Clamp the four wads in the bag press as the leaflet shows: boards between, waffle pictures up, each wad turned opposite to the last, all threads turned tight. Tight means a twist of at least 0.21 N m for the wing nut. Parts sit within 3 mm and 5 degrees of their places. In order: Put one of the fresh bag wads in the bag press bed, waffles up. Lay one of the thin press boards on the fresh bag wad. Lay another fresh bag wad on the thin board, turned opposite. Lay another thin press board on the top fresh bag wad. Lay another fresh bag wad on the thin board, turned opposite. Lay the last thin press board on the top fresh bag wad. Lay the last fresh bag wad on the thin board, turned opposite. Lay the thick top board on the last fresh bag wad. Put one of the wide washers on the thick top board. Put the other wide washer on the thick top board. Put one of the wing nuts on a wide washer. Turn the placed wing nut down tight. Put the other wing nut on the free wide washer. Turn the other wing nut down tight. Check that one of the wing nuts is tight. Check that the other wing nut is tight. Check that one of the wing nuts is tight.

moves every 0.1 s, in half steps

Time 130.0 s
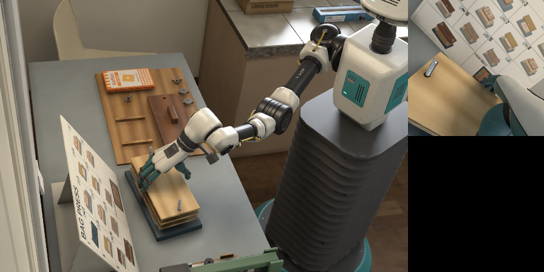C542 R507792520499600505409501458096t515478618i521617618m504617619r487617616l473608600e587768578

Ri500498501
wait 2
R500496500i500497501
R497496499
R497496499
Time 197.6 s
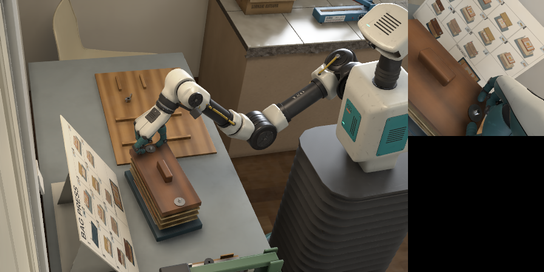C542 R493783544500600500422500437025t516519607i517574608m507544568r490541561l478540555e576778571

Rm500500506r500500503l500500503
Rm500500504r500500502
Rr500500502l501500502
Rm500500501r500500502
Rm500500501
Rr500499501l500499501
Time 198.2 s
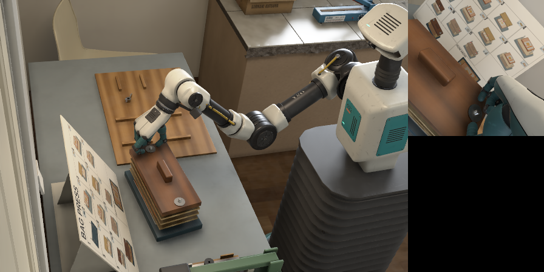C542 R493783544500600500422500437025t516519607i517575608m506544574r490541565l479540559e576778571

R503492501
R503478501r500499501
R502460499
R503446498
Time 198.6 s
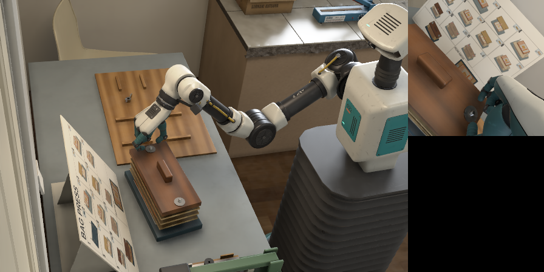C542 R493779544500600500422500437025t516519607i517575608m506544574r490540566l478539559e575776571

R503440498
R503444498
R502454499
R502472499
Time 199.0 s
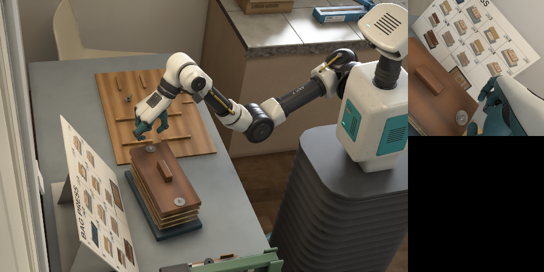C542 R493769544500600500422500437025t516519607i517575608m506544574r490540566l478539559e572770570

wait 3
Rt500500501i499501502
Rt501495508i498507510
Rt503485515i498518516
Rt499475514i500524512
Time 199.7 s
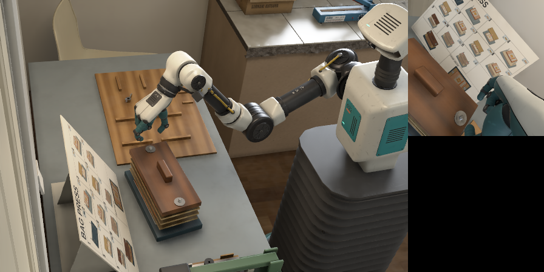C542 R493769544500600500422500437036t517513616i514585620m506544574r490540566l478539559e571769570

Rt499475507i501517505
hold
Rt499494499i500505499
Rt499498500
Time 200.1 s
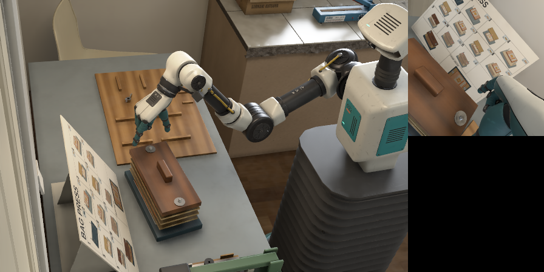C542 R493769544500600500422500437070t516489623i515603624m506544574r490540566l478539559e571769570

hold
hold
hold
R501498509500504500500t500517502i500488502
R498502520500506500500
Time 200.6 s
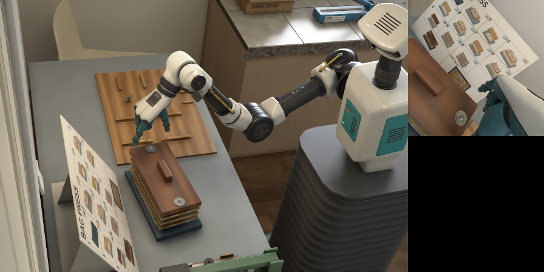C542 R493769545500600500422500438066t515492624i515602625m506544574r490540566l478539559e571769570

R495506534500508500500i500487500
R491508543500510500500t500509499i500489500
R487510555500512500500t499509499i500488500
R484512566500516500500t500512499i500487500
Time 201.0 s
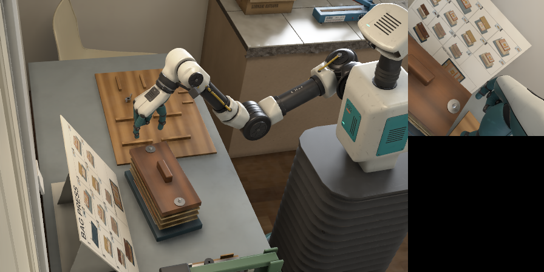C542 R491771553501600500418500443040t515510624i515585625m506544574r490540566l478539559e570772575

R480516585500520500500t500512500i500488500
R477518596500522500500t500510500i500490500
R476520602501524502500t500501500i500497500
R476518602501524502500t500501500i500497500
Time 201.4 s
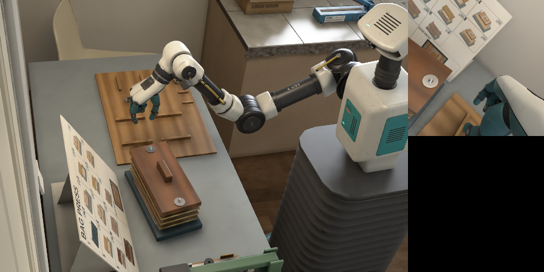C542 R485775572500600499410500456022t515521624i515572625m507544574r490540566l478539559e568775588

R476520602500524500500t500499500
R476520602502524499500t500504499i500494499m500500499r500500499l500500499
R476520602501524502500t500503500i500499500m499500500r499500500l501500500
R476520602501524502500t500503500i500497500
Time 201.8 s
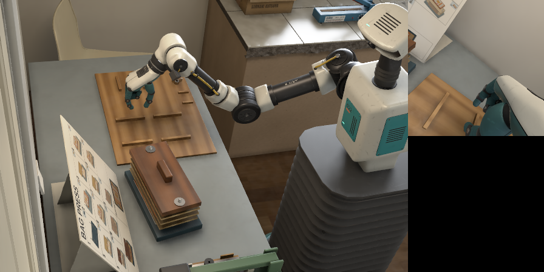C542 R480780593501600500404500472018t515523624i515569625m506544574r490540565l479539559e567777601

R477520604500524500500t500501500i500502500m500500501r500500501l500500501
R476520602500524500500
R476520602501524502500
R477520599501524502500
